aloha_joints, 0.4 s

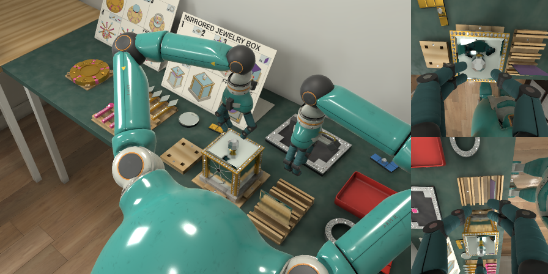R joints 141 55 -70 110 120 -98 -90, 392 -42 1009, -1 0 -100, -100 0 1, 26, tips 0 -22 146, 12 21 146, -12 21 146. L joints 152 79 -90 120 -57 92 -19, 401 168 994, 0 0 -100, -1 -100 0, 39, tips 0 28 145, 12 -28 146, -12 -28 146. Torso joints 335. Base. Camera -300 -313 1798, 54 46 -70, 64 -77 0
[2.647, 1.371, -1.569, 2.090, -0.993, 1.612, -0.325, 0.31, 0.000, 0.028, 0.145, 0.012, -0.028, 0.146, -0.012, -0.028, 0.146, 2.468, 0.960, -1.230, 1.917, 2.097, -1.713, -1.566, 0.20, 0.000, -0.022, 0.146, 0.012, 0.021, 0.146, -0.012, 0.021, 0.146, 0.335, 0.000, 0.000, 0.000]

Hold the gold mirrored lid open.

[2.588, 1.381, -1.616, 2.178, -1.068, 1.513, -0.291, 0.33, 0.000, 0.030, 0.145, 0.012, -0.028, 0.147, -0.012, -0.028, 0.147, 2.465, 0.961, -1.231, 1.919, 2.095, -1.711, -1.566, 0.21, 0.000, -0.022, 0.146, 0.012, 0.021, 0.147, -0.012, 0.021, 0.147, 0.336, 0.000, 0.000, 0.000]
